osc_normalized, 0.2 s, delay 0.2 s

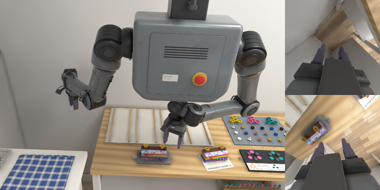R 83 -31 918, 1 0 -100, -48 -88 0, 60. L 467 527 851, 0 0 -100, -80 -60 0, 47. Base. Camera -809 143 1692, 86 -2 -51, 0 -100 5

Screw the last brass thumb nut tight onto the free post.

done
